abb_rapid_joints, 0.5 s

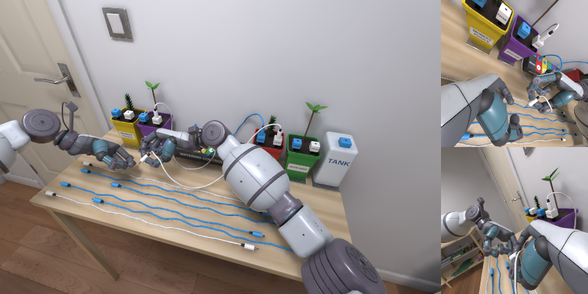R joints 102 7 -62 71 110 -55 9, 738 322 109, -63 56 -54, 61 79 12, 0, tips 23 45 133, 28 72 135, 9 55 79. L joints 104 77 -69 96 125 -64 54, 703 363 97, -27 -90 -35, -73 -5 68, 14, tips 24 -34 133, 26 -83 135, 9 -55 92. Torso joints 284. Base. Camera 334 -27 578, 74 18 -65, 25 -97 2
T_ROB_R: MoveAbsJ [101.7,6.7,-61.8,71.5,109.9,-55.2,9.0], vmax, fine, tool0;
T_ROB_R: g_MoveTo 0.0;
T_ROB_R: Set_thumb [23.2,44.8,133.5];
T_ROB_R: Set_index [28.2,72.0,134.7];
T_ROB_R: Set_middle [9.0,55.2,79.3];
T_ROB_L: MoveAbsJ [103.7,76.7,-69.4,95.9,125.2,-64.3,54.0], vmax, fine, tool0;
T_ROB_L: g_MoveTo 14.3;
T_ROB_L: Set_thumb [24.2,-33.9,133.1];
T_ROB_L: Set_index [25.6,-82.6,135.5];
T_ROB_L: Set_middle [8.8,-54.7,92.4];
Set_torso [284.1];
Set_base [0.0,0.0,0.0];

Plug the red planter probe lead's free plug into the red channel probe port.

T_ROB_R: MoveAbsJ [109.0,7.1,-65.2,68.8,103.4,-58.6,4.2], vmax, fine, tool0;
T_ROB_R: g_MoveTo 0.2;
T_ROB_R: Set_thumb [27.6,67.3,120.0];
T_ROB_R: Set_index [31.0,51.1,122.3];
T_ROB_R: Set_middle [9.0,54.7,80.0];
T_ROB_L: MoveAbsJ [108.6,77.1,-69.4,97.0,116.2,-66.1,39.0], vmax, fine, tool0;
T_ROB_L: g_MoveTo 35.0;
T_ROB_L: Set_thumb [21.7,-20.1,139.2];
T_ROB_L: Set_index [23.2,-96.2,141.6];
T_ROB_L: Set_middle [8.8,-53.9,91.8];
Set_base [0.0,0.1,0.0];
